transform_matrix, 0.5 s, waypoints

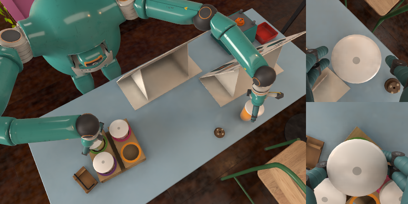R 471 -144 879, -16 -14 -98, -68 73 1, 64, tips 0 -42 145, 12 39 141, -12 40 141. L 674 529 866, 19 19 -96, 69 -73 -1, 96, tips 0 57 146, 12 -56 147, -12 -56 147. Base. Camera 786 -31 1706, -38 20 -90, 48 88 -1
right matrix: -0.716 -0.679 -0.162 0.471 -0.664 0.734 -0.143 -0.144 0.216 0.006 -0.976 0.879; gripper: 0.064; thumb: 0.000 -0.042 0.145; index: 0.012 0.039 0.141; middle: -0.012 0.040 0.141
left matrix: 0.700 0.688 0.192 0.674 0.661 -0.726 0.191 0.529 0.270 -0.007 -0.963 0.866; gripper: 0.096; thumb: 0.000 0.057 0.146; index: 0.012 -0.056 0.147; middle: -0.012 -0.056 0.147
base: 0.000 0.000 0.000

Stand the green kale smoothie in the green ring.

right matrix: -0.716 -0.679 -0.160 0.471 -0.664 0.734 -0.142 -0.145 0.214 0.004 -0.977 0.847; gripper: 0.049; thumb: 0.000 -0.022 0.142; index: 0.012 0.022 0.137; middle: -0.012 0.023 0.138
left matrix: 0.699 0.688 0.193 0.674 0.661 -0.726 0.192 0.529 0.272 -0.006 -0.962 0.848; gripper: 0.097; thumb: 0.000 0.058 0.146; index: 0.012 -0.055 0.147
